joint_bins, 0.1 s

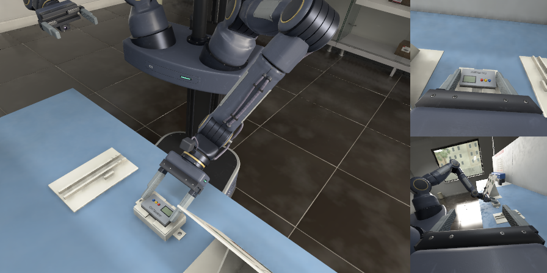R joints 50 25 -1 122 52 87 28, 323 -231 277, 29 95 -7, 95 -30 -11, 110. L joints 31 62 15 104 -22 -37 148, 602 224 50, 83 -21 -51, -25 -97 0, 81. Torso joints 531. Base. Camera 947 460 636, -70 -28 -66, -43 90 7

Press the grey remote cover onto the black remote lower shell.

128 128 128 128 128 128 128 255 128 126 128 129 129 127 128 163 128 128 128 128
